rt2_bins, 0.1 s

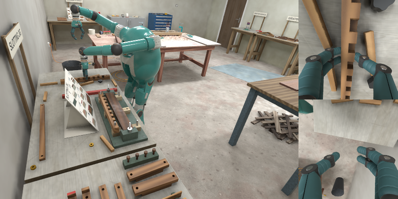R 398 -372 323, 0 1 -100, 100 -9 0, 38, tips 0 -28 145, 12 27 147, -12 27 147. L 480 -124 41, -1 -2 -100, 32 95 -2, 23, tips 0 20 144, 12 -20 147, -12 -20 146. Base. Camera 1143 1280 721, -63 -59 -51, -71 70 8

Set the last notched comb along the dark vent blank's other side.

0 128 128 128 128 128 128 179 128 128 128 128 128 128 128 128 128 126 136 140 128 128 123 239 128 128 128 128 128 128 128 128 128 128 128 128
